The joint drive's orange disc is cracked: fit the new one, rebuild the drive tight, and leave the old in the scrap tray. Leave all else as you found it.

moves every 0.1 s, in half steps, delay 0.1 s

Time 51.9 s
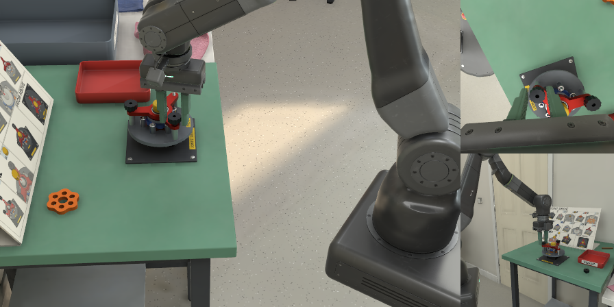C540 R477695502500600500407500538031e540576471

R502498500500616500500
R502498500500614500500
R502498500500614500500
R502500500500616500500
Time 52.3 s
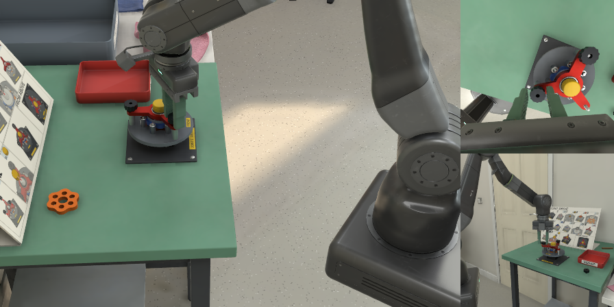C540 R477695502500600500471500596031e540576471

R502500500500616500500
R502498500500614500500
R502498500500614500500
R502498500500616500500
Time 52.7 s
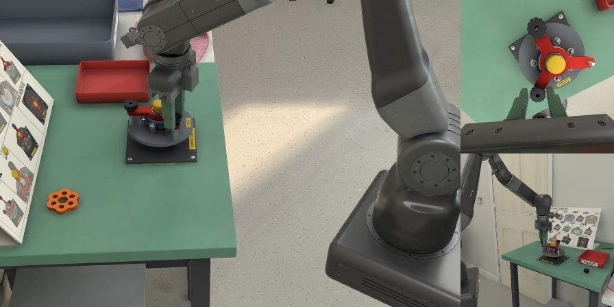C540 R477695502500600500556500583031e540576471

R502500500500616500500
R502500500500614500500
R502498500500614502500
R502498500500616502500
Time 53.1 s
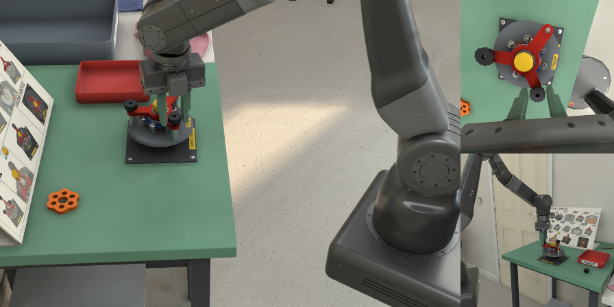C540 R477695502500600500600500510031e540576471

R502498500500616500500
R502498500500614500500
R502500500500614500500
R502500500500616500500
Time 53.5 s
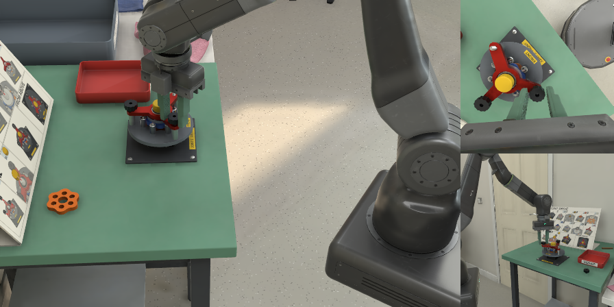C540 R477695502500600500570500429031e540576471

R502498500500616500500
R502498500500606500489
R502498500500566500500
hold
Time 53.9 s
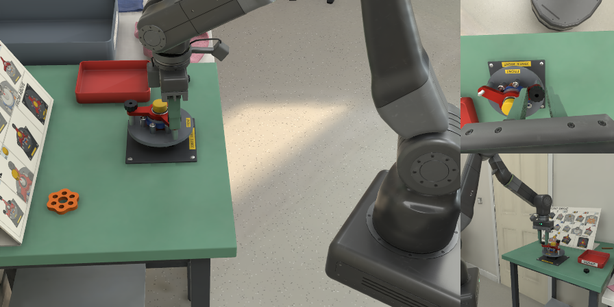C540 R477695502500600500505500400031e540576472

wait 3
R504498499500500500495
hold
hold
R504498499500452500500
R504498499500402500500
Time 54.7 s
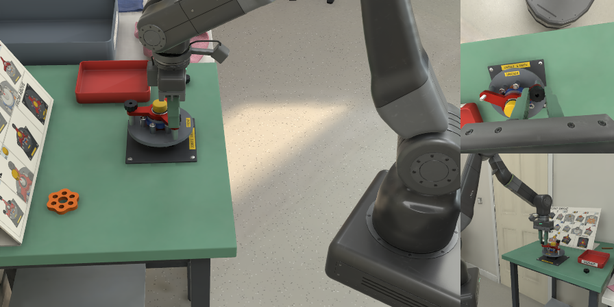C540 R477695502500600500504500400025e540576472

R504498499500384500500
R502498500500384500500
R502498500500384500500
R502498500500384500500
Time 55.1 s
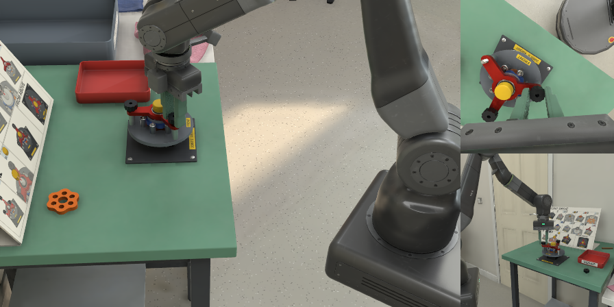C540 R477695502500600500575500434025e540576471

R502498500500384500500
R502498500500384500500
R502498500500386500500
R502498500500386500500
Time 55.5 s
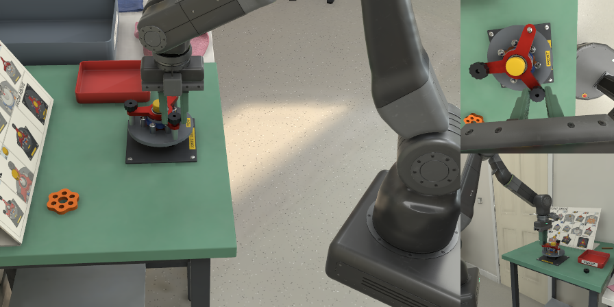C540 R477695502500600500596500528025e540576471

R502498500500384500500
R502498500498384500500
R502498500500386500500
R500498500500386500500
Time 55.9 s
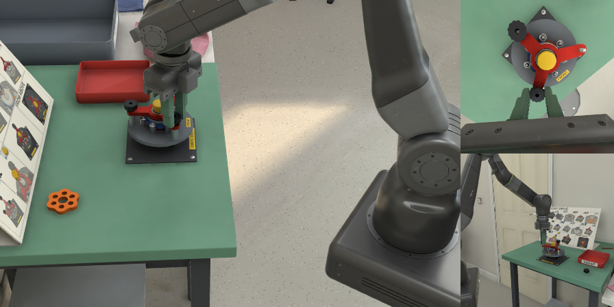C540 R477695502500600500539500592025e541576471

R500498500500384500500
R500498500500384500500
R500498498500384500500
R500498498500386500500
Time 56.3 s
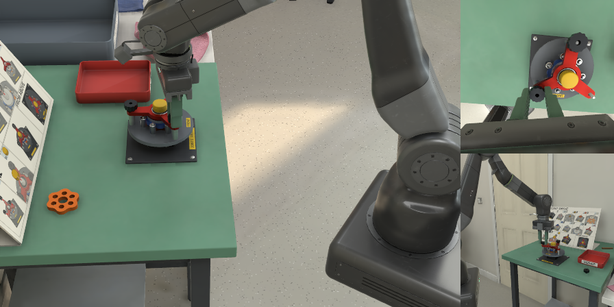C540 R477695502500600500454500589025e540576471

R502498498498386500500
R502498498498384500500
R502498498500384500500
R502498498500386500500
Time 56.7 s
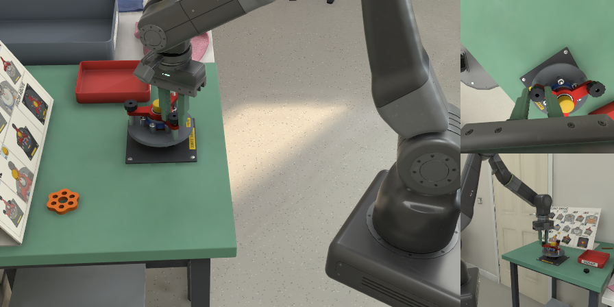C540 R477695503500600500405500531025e540576471

R502498498500386500500
R502500498500384500510
R502500498498384500507
R502498498500402500500
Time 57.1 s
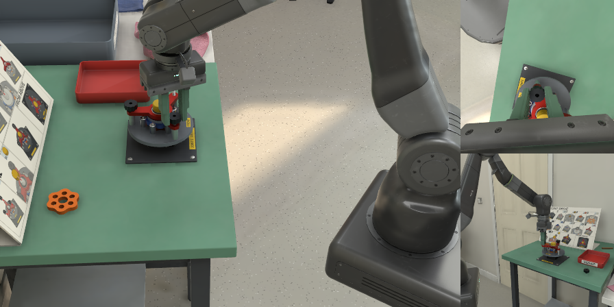C540 R477695502500600500416500446025e540576471

R502498500500484500500
R504498499500570500500
R502500500500608500500
R502500500500616500500
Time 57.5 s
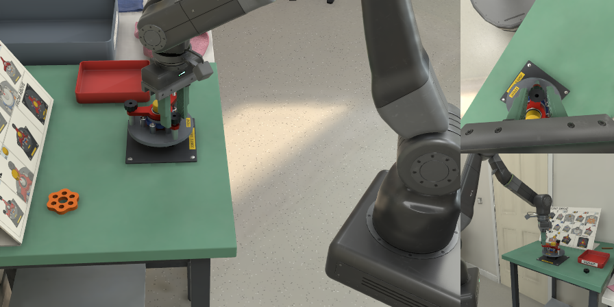C540 R477695502500600500425500434032e540576471

R502498500500616500500
R502498500500614500500
R502498500500614500500
R502500500500616500500
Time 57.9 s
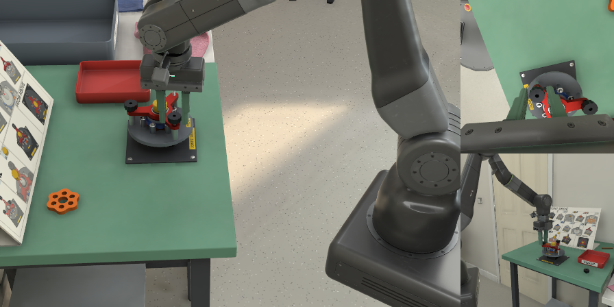C540 R477695502500600500404500527032e540576471

R502498500500616500500
R502498500500614500500
R502498500500614500500
R502500500500616500500
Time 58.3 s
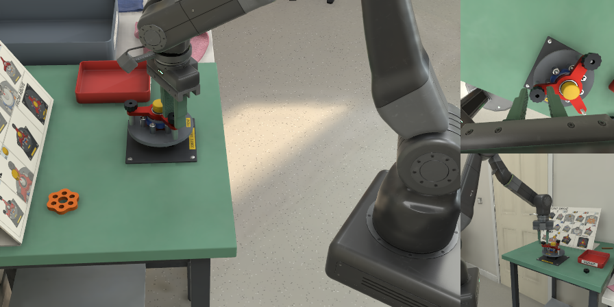C540 R477695502500600500451500587032e540576471

R502500500500616500500
R502498500500614500500
R502498500500614500500
R502498500500616500500
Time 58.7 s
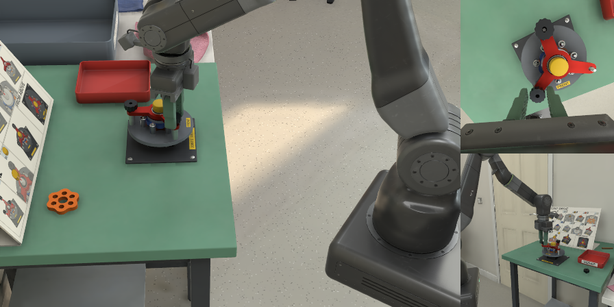C540 R477695502500600500546500589032e540576471

R502498500500616500500
R502498500500614500500
R504500499500614500500
R504500499500614500500
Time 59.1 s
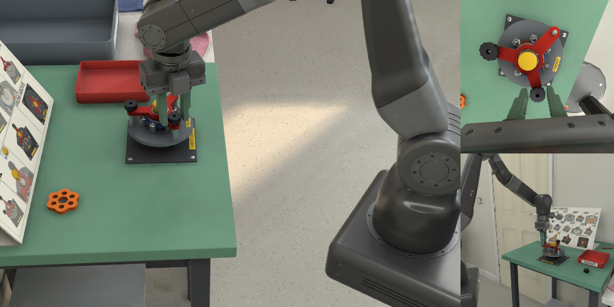C540 R477694502500600500598500520032e540576471

R502498500500616500500
R502498500500616500500
R502500500500614500500
R502500500500614500489
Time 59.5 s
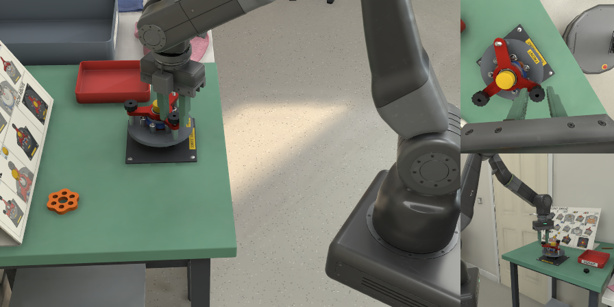C540 R477695502501600500584499446032e540576471

R502498500502616500500
R502498500502600500500
R502498500500516502500
R502498500500428502500
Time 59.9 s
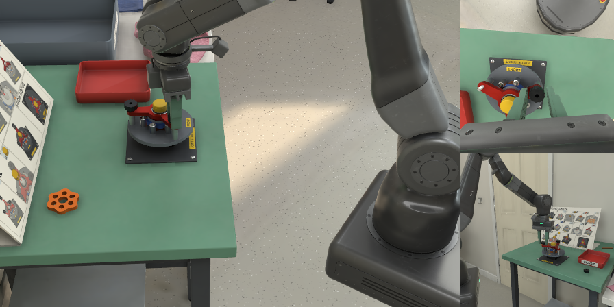C540 R477695502501600500516500401025e540576471

R502498500500392500500
R502498500500386500500
R502498500500384500495
R502498500500384500500
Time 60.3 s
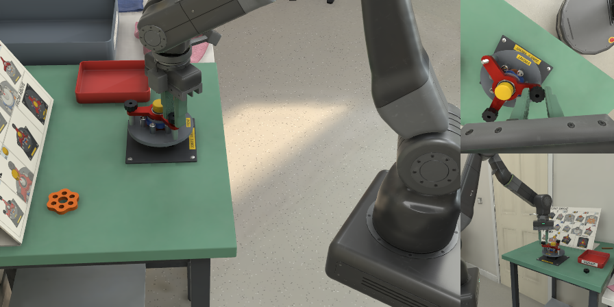C540 R477695502500600500582500443025e540576471

R502496500500386500500
R502496500500386500500
R502496500500384500500
R502496500500384500500
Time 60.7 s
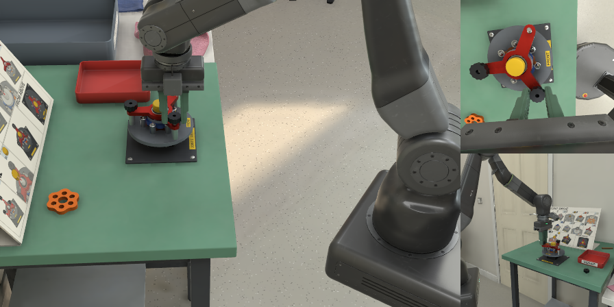C540 R477695502500600500599500516025e541576471

R502496500500386500500
R502496500500386500500
R502496500500384500500
R502496500500384500500
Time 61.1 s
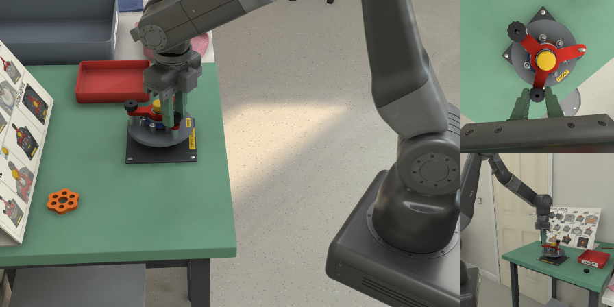C540 R477695502500600500550500587025e541576471

R502496500500384500500
R502496500500384500500
R502496500500386500500
R502496498500386500500
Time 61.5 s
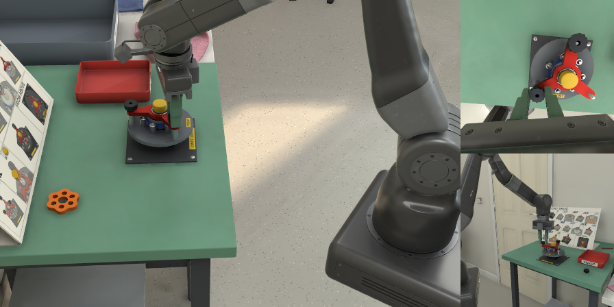C540 R477694502500600500454500589025e541576471

R502496498500384500500
R502498500500384500500
R502498500500386500500
R502498500500386500500
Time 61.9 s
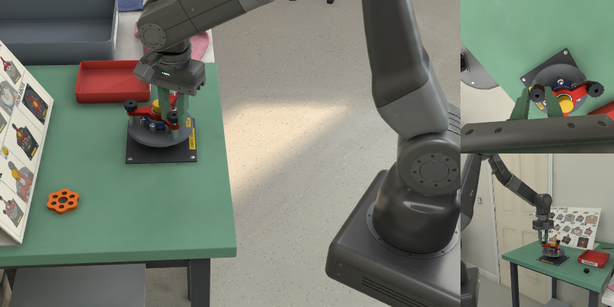C540 R477694502500600500405501531025e541576471

R502498500500386502500
R502498500500386502500
R502498500500384500500
R502498500500392500500
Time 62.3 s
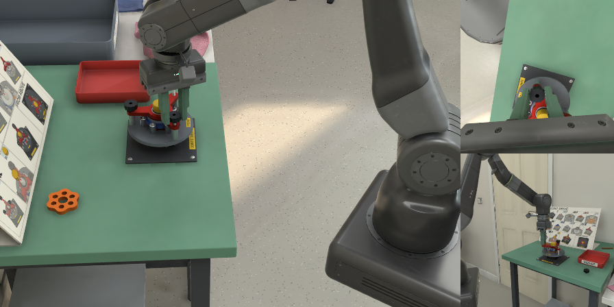C540 R477694502500600500416500446025e541576471

R502498500500434500500
R502498500500478500500
hold
hold
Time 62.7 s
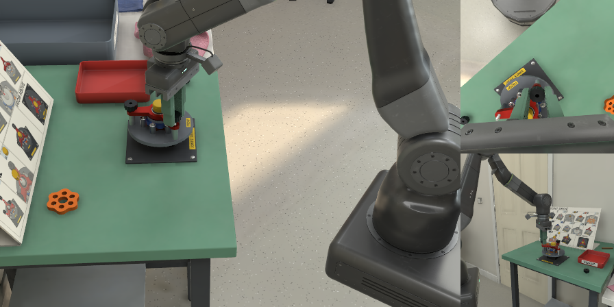C540 R477694502500600500454500411025e541576471

R502488500
R505474495500504500500
R513464478500522500500
R524464456500542500500
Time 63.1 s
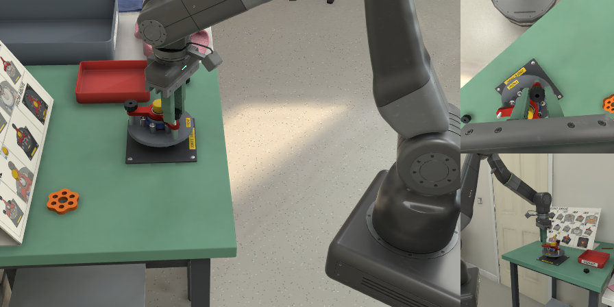C540 R477690501500600500450500413025e545574470

R533480434500552500500
R538506426500558500500
R531540439498560500500
R522568458498558500500
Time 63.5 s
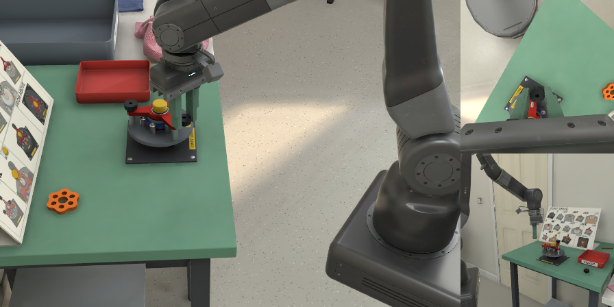C540 R483688489500600501423501436025e551571465

R511584480500558500500
R505586493500556500500
R502572500500548500500
R502556502500536500500
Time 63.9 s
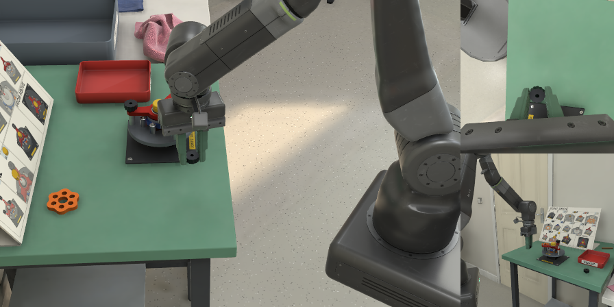C540 R486705483501600500403501475025e542575464

R504538501500518502500
R502524500500506502510
R502514500
R500506500
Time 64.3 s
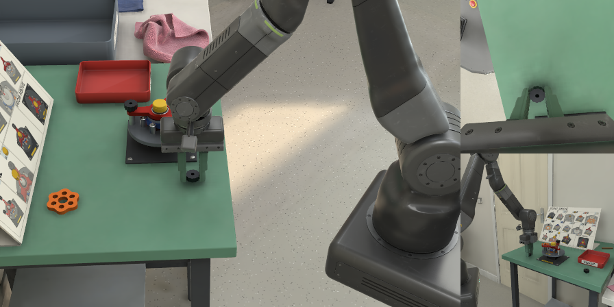C540 R486715483500600500400500492025e534579464

hold
hold
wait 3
R502484500
R502468500500508500500
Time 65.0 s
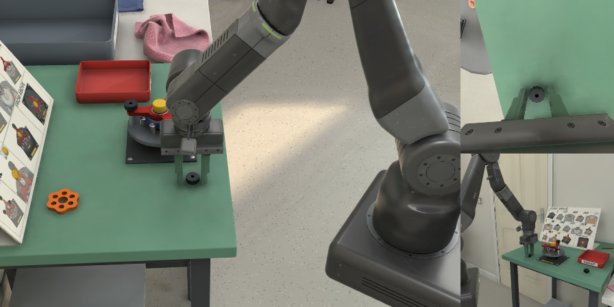C540 R486715483500600500400500492035e534579464

R502456502500548500500
R502452502500590500500
R500450502500610500500
R498450502500612500500
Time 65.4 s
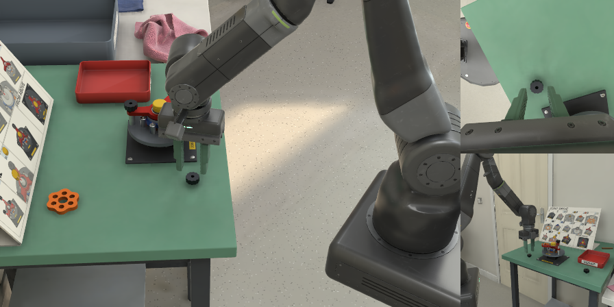C540 R486706483500600500408500538035e542575464

R495450507500612500500
R492452511500614500500
R486458516500614500500
R479462519500612500500
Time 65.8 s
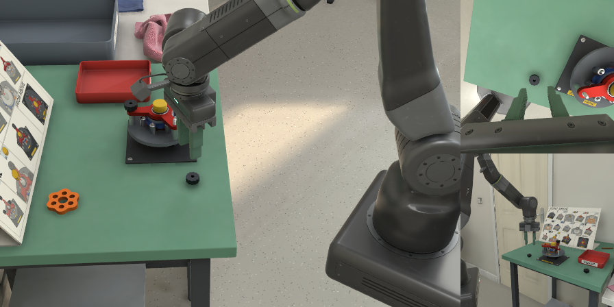C540 R484696485500600500460500591035e547573464

R473468524500612500500
R472474528500614500500
R468482533500614500500
R467488533500612500500
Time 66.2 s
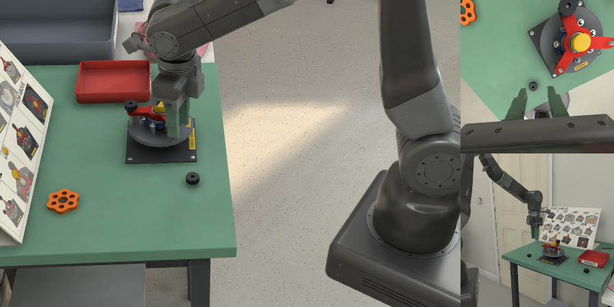C540 R478688491500600500554500584035e546573466

R465494534500612502500
R465496534500612502500
R465498536500614500500
R467500535500614500500
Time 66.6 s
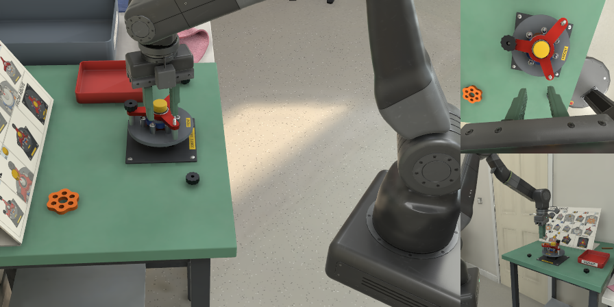C540 R470687499500600500599500514035e539577470

R467500533500612502500
R467498533500612502500
R467498533500612500500
R465500534502612500500
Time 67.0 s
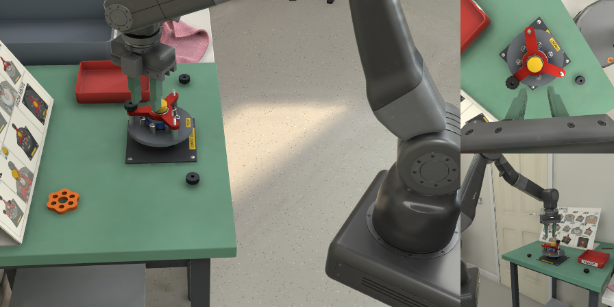C540 R462687506500600500574500433035e532581474

R470508531502614500500
R475516524500606502500
R488522514500564502500
R497526505
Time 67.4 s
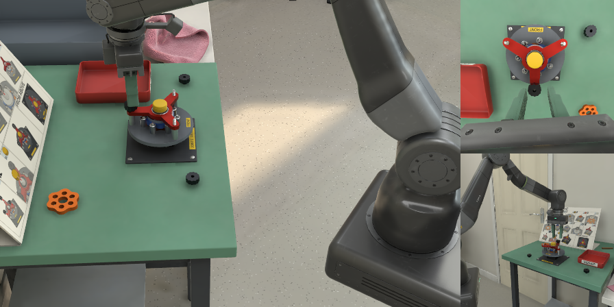C540 R455689512500600500510500400035e527584477

R502526500500502500500
R502522500500500500481
R502510500
hold
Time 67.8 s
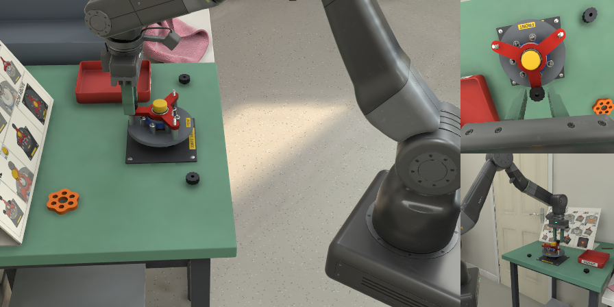C540 R455695513501600500500500400035e524587478

hold
hold
hold
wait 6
R504498497500452500500
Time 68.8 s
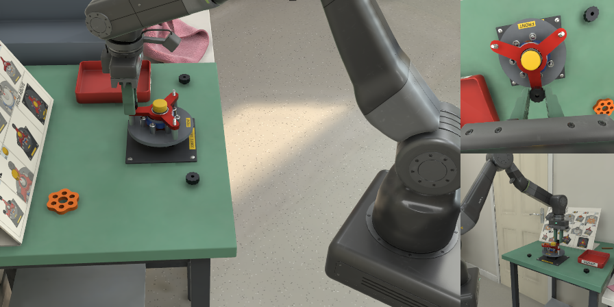C540 R455696513500600500501500400025e524587478

R504498497500402500500
R504498499500384500500
R504498499500384500500
R504498499500384500500
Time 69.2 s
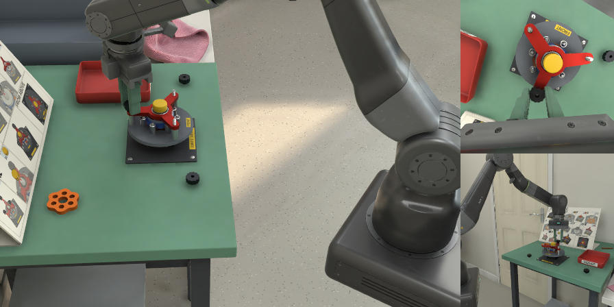C540 R455696513500600500572500431025e524587477

R504498499500384500500
R504498499500384500500
R504498499500384500500
R504498499500384500500
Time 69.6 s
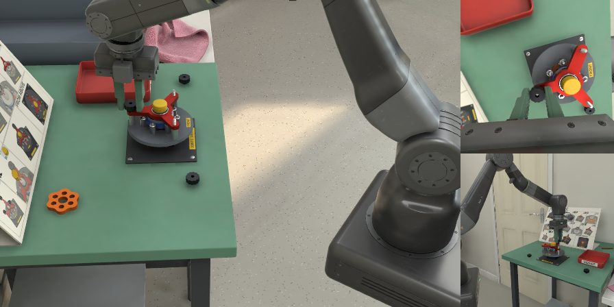C540 R455695513500600500600500501025e525586477

R504498499500384500500
R504498499500384500500
R502498500500384500500
R502498500500384500500
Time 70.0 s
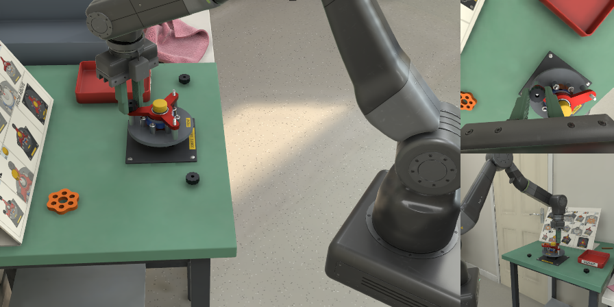C540 R455695513500600500562500578025e525586477

R502498498500384500500
R502498498500384500500
R504498497500384500500
R504498499500384500500
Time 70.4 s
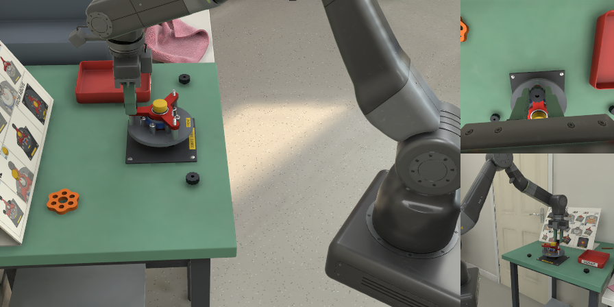C540 R455695513500600500467500595025e525586477

R504498499500386500500
R504498497500386500500
R504498497500384500500
R504498497500384500500
